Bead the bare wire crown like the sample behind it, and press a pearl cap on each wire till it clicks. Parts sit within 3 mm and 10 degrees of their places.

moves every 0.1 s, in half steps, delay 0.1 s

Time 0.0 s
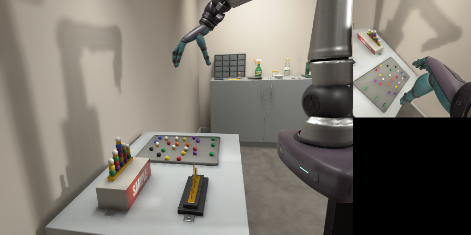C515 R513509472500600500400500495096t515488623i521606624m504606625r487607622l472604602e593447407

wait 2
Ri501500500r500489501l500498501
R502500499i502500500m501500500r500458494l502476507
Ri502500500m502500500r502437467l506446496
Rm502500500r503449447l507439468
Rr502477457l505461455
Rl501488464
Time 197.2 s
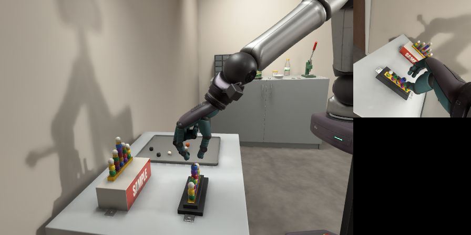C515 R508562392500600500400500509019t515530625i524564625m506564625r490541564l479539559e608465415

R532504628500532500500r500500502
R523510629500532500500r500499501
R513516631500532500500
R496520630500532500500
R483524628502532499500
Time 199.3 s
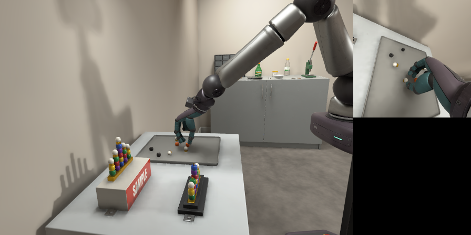C515 R504580459500600500422500563019t515530625i524564625m506564625r490540566l479539559e593472424

R504526502
R504516502
hold
hold
hold
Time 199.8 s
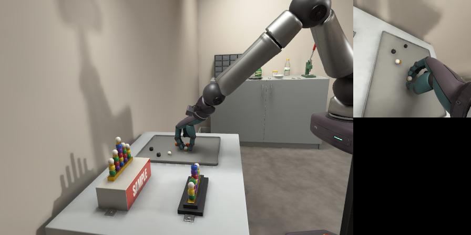C515 R505586460500600500422500563019t515530625i524564625m506564625r490540566l479539559e590475422

Rt500506500i500495500m500495500
hold
Rt500506500i500495500m500495500
Rt500505500i500495500m500495500
Rt500500499i500499500m500495500
Rt500503499i500498499m500499499
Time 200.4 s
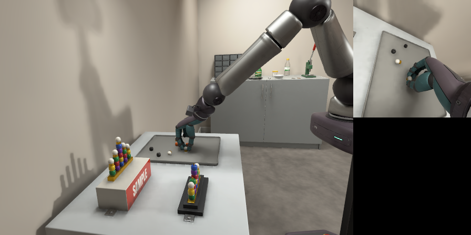C515 R505586460500600500422500563009t515535625i524559626m506558626r490540566l479539559e590475422

Rt501508497i499497498m500498498r500501499l500500499
Rt501510498i499497499m500499499r500500497l501500497
R502496499t501508498m500498499
R502484487500496500500i499496499r500500497
R503468467500492500500t500506498r500500497l500500498
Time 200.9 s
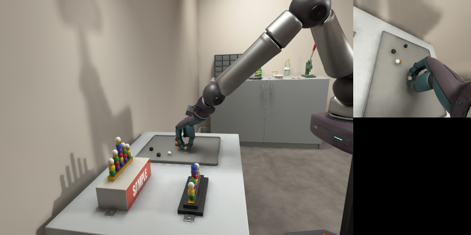C515 R505586459500600500422500563008t515536625i524559626m506558625r490540563l479539557e590475422

R505454436500486500500l500500498
R507448409500480500500
R510450390500474500500r500501498l500501498
R511452380500472500500
R510456376500472500500
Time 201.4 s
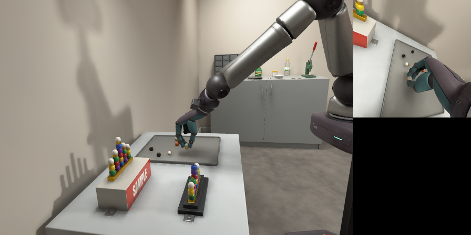C515 R505577445500600500416500554008t515536624i524559626m507558625r490540560l479539554e598470419

R509460374500472500500e538480488
R511464373500470500500e532484492
R511466373498470501500
R510472376498470501500
R511480380497472499500
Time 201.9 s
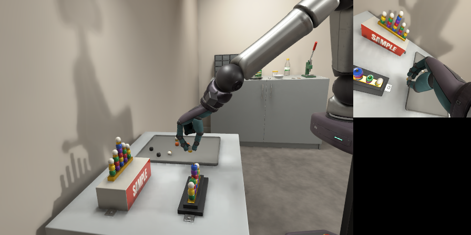C515 R507569418500600501406500534008t515536624i524559626m507558625r490541559l478540553e606465416

R507488397499476498500
R507498416500480500500
R505506443500486500500
R505512466498492501500
R503510486
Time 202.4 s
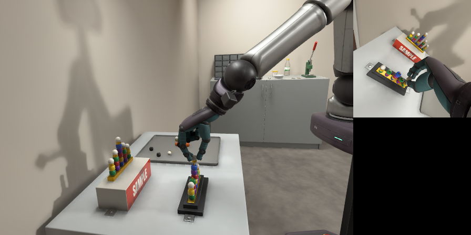C515 R509567396500600501401500517008t515536624i524559626m507558625r490541559l478540553e608466413

R502506496
hold
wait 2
R502500503
R502506503
R502510503t502506499r500501499
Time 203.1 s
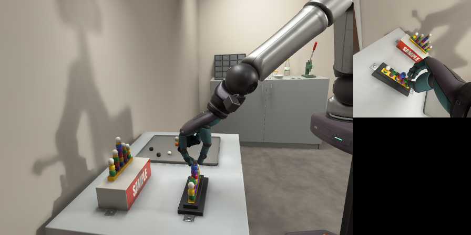C515 R509569394500600500401500516008t515536624i524559626m507558625r490541559l478540553e608467412

R502510503
R501508502
R501508502
R501508502
Rt501507498l500501500
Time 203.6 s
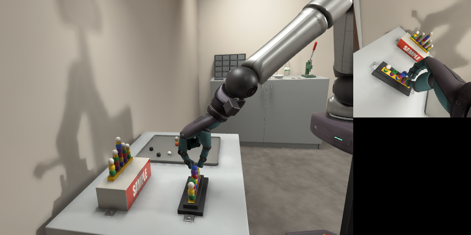C515 R509571394500600500401500516008t515535625i524559626m507558625r490542558l478540553e607468411

R501498502t501508498m499497499l500501499
Rt501509497r500501499
hold
Ri499495499
hold
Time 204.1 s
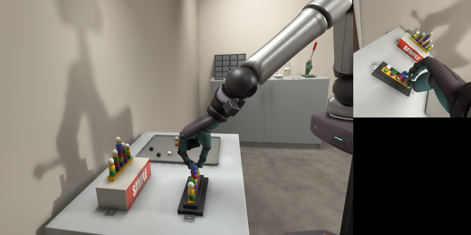C515 R509571394500600500401500516007t515536624i524559626m506557625r490542558l478541552e607468411

hold
R504498502t501505499i500496499m500498499
Rt500502500i500499500m500499500
Rt500499500i500502500m500501500
Rt500497500i499504500m500504500
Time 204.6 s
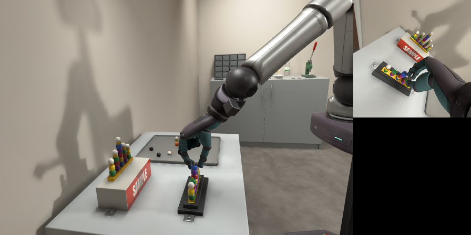C515 R509571394500600500401500516009t515535625i524559626m506558625r490542558l478541552e607468411

Rt500496500i500505500m500505500
Rt500497500
Ri500501500r500499502l500499502
Rr500498504l501498503
Ri500499499r500499503l500499502
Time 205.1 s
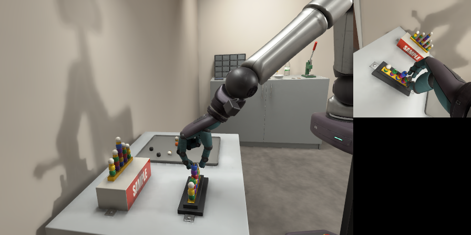C515 R509571394500600500401500516017t515531625i524564626m506563625r490542559l478541553e607468411

R501496502m501500500l501498503
R501492502r500500502l501499503
R501482502
R500476500r500500502l500500502
R500478500r500500502
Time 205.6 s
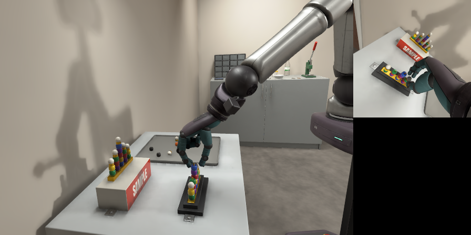C515 R509570394500600500401500516016t515531625i524563625m507563625r490541563l479538558e607467411

Rl500500501
Rr500500502l500501501
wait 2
Rt500506499i500496500m500495500r500499501
hold
Rt500506500i500496500m500495500
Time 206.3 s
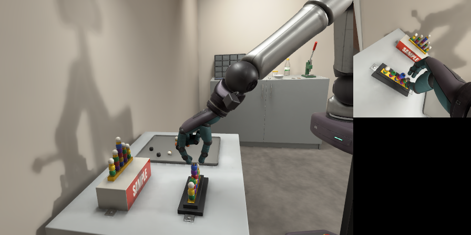C515 R509567394500600500401500516012t515534624i524561625m507560625r490540566l479539559e608467412

Rt500504500i500495500m500495500
Rt500504500m500495500
Rt500504500i500495500m500494500
Rt500504500i500495500
R504504502t500503500i500495500
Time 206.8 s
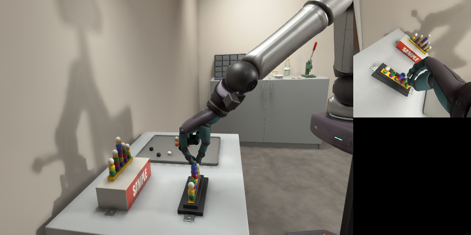C515 R509568394500600500401500516000t515541624i524555625m507552626r490540566l479539559e608467412

R504510502t500505498i499498499m499497498r500500499
R504518502t501510497i499497499m499495498r500500497l500500498
R503522501t501513496i498496498m499494498l501500497
R503522501i499495498r500500497
R503524501t501511496r500500497l501501498
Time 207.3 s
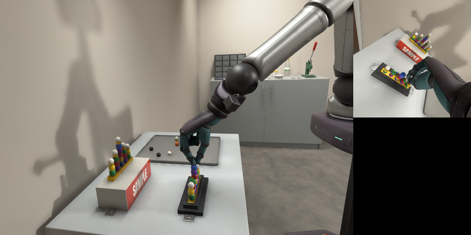C515 R509569394499600500401499516000t515543624i523552625m506550625r490540563l479539557e607467411

R503526501t501507498i499497499m500497499r500500497l500500498
Rt501506498i499497499r500500497l500500498
hold
Rr499501499l500501499
hold
R503518501t501507497m500497498
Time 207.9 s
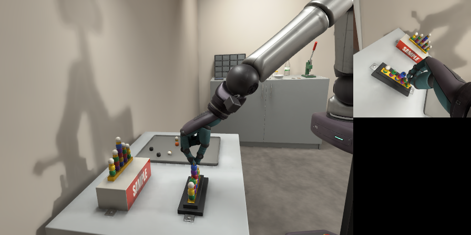C515 R509569394499600499401499516000t515544624i524552625m506549625r490540559l479540554e607467411

R503502501t500502498i500500499m501502499r500500501l500500501
R500486504t500492500i500507500m501510500r500500504l501498503
R498476520502498499500t500487501i501511501m501513501r500499504l500499503
R494470544500494500500t500486501i501510500m500512501r500499503
R491476581500492500500i500506500r500500502l500500502
R487484609500490500500t500497500i499502500r500500502
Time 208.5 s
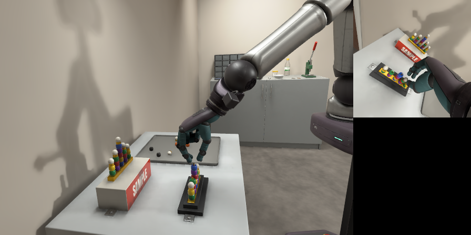C515 R508566398500600500401500514016t515531624i525563625m506563625r490539564l478539557e608464417

R484494630500488500500
R484500637500488500500r500501502l501500501
R483504640498486501500
R483506640498486501500l500500501
R483508640498486501500
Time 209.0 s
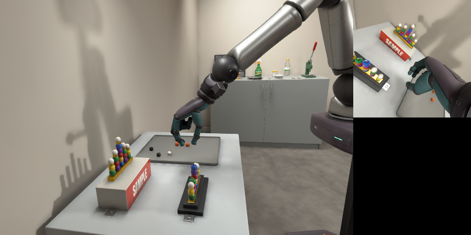C515 R505565423500600500400500506019t515530624i524564626m506564625r490540566l479539559e604461433

R483510640500488500500
R483514640500488500500
R483516640500488500500
R484520642500486500500
R483522640500486500500
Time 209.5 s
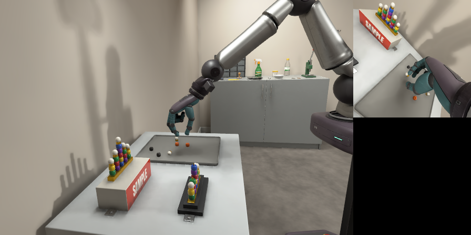C515 R501568452500600500400500496019t515530624i524564626m506564625r490540566l478539560e599463460

R483524635498488501500
R485526627499488503500
R487528609501490502500
R491528588500492500500
R494528558
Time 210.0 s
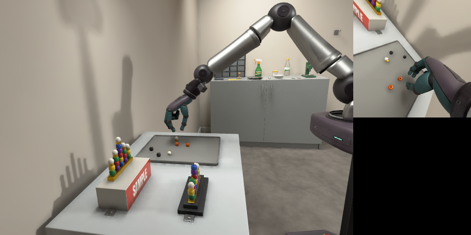C515 R497573480500600500401500487019t515530624i524564626m506564625r490540566l478539560e598473486

R498524534500498500500
R500514514
hold
hold
hold
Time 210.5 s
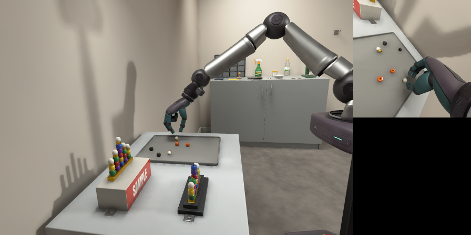C515 R496578489500600500401500484019t515530624i524564626m506564625r490540566l478539560e597478493

hold
hold
R502500496
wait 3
R502500499
R502514499
R502530499
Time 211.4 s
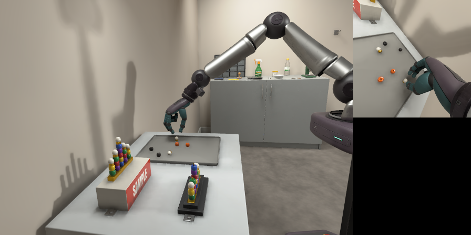C515 R496578488500600500401500484019t515530624i524564626m506564625r490540566l478539560e597478493

R502538499
R503536501
R503526501
R503516501
hold
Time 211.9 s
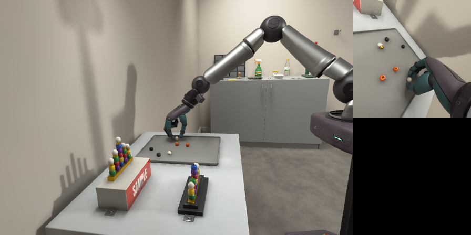C515 R496585488500600500401500484019t515530624i524564626m506564625r490540566l478539560e594482494

hold
hold
Rt500504500i500494500m500495500
hold
Rt500504500i500493499m500495500
Rt500504500i500493499m500495500
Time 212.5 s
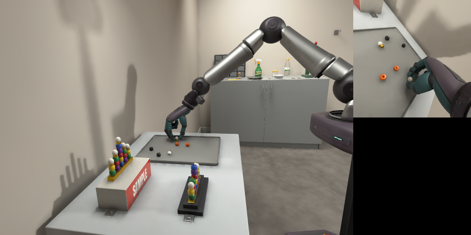C515 R496586488500600500401500484013t515532624i524560626m506561625r490540566l478539560e594482494

Rt499502500m500495500
Rt500501500i500499500m500499500
Rt500506498i499499499m500499498r500500499l501500499
Rt501510497i499498499m500497498r500500497l501500497
R502496496
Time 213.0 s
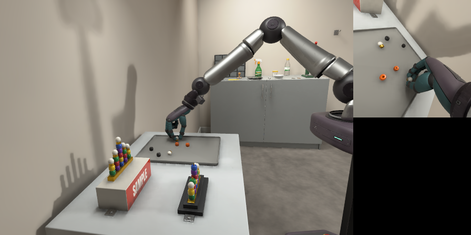C515 R496586488500600500401500484008t515534624i524557625m506558625r490540566l479539559e594482494

R504482483i499495498m500495498r500500497
R506464464r500500497l501500498
R507446432l501501498
R509436405500502500500i499496499r500500497l500501498
R511434385500504500500r500500497l500500498
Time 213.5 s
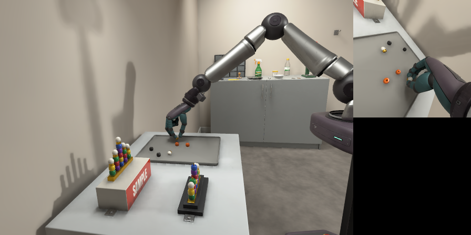C515 R496581483500600500401500485007t515535624i524556625m507558625r490540562l479540555e595478490

R514436378500504500500
R514438374500504500500r500501497l500501498
R515440373
R514444371500504500500
R516448370r500501499l500501499
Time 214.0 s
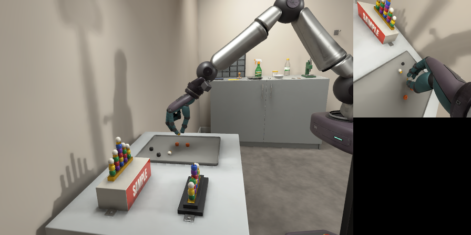C515 R499568457500600500401500487007t515535624i524556625m507558625r490541558l479541552e598465469

R515452368500504500500
R515454368500504500500
R514458367500504500500r499501499l500500499e519486417
R514462367500504500500
R516470366500504500500
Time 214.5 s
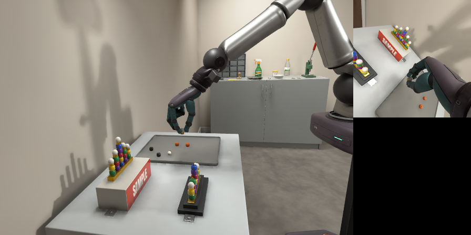C515 R502557425500600500400500490007t515535624i524556625m507558625r490542556l478542551e604459445

R515476364500504500500
R516488363500504500500
R516502366
R515524376500504500500
R514542393
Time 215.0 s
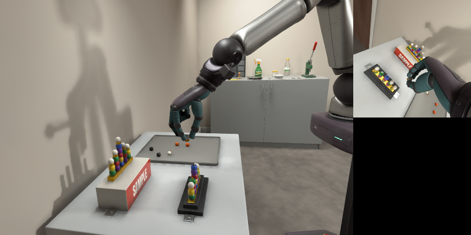C515 R505554398500600500400500493007t515535624i524556625m507558625r490542556l478542551e605460431

R510558421
R506564449
R504558476
R502542492
R502524499
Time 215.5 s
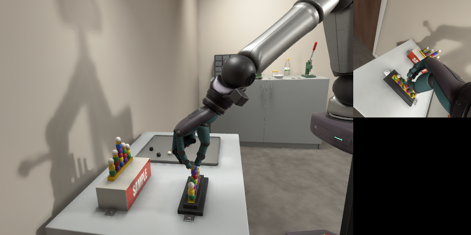C515 R506565381500600500400500494007t515535624i524556625m507558625r490542556l478542551e602467418

hold
Rt502508497
R504498502
hold
hold
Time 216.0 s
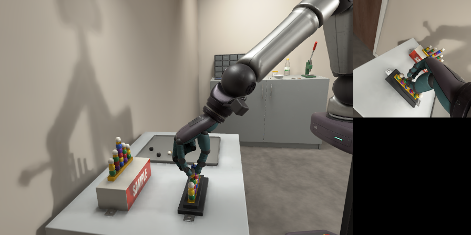C515 R506569381500600500400500494007t516534624i524556625m507558625r490542556l478542551e601468416

R501500502
hold
hold
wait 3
R500498504
R501498506
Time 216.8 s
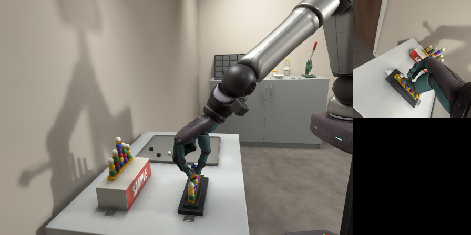C515 R506569381500600500400500494007t516534624i524556625m507557625r490542556l478542551e601468416

hold
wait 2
R501500502
R501504502
R501508502
R503508501
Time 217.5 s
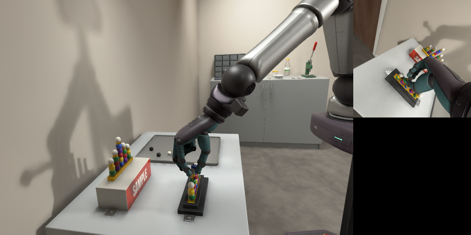C515 R506569382500600500400500494007t516534624i524556625m507557625r490542556l478542551e601469416

R503508501
R503506501t500508498i499495498
R501506502
R501504502
hold
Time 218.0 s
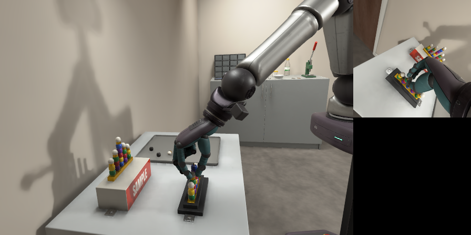C515 R506571381500600500400500494007t515534624i524556625m507557625r490542556l478542551e601469416

hold
R502502503500502500500t500504499i500498499m500498499
Rt501500500i500501500m500500501
Rt500498500i500502500m500502500
Rt500497500i500504500m500504500
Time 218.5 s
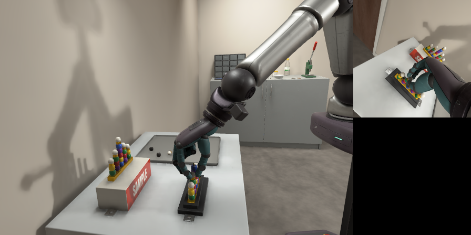C515 R506571381500600500400500495008t515533624i524556625m507557625r490542556l478542551e601469415

Ri500503500
Rm500502500
Rt500501500i500503500m500502500r500500503l500498504
Rt500501500r500499504l500499503
R501496502r500498507l501498506
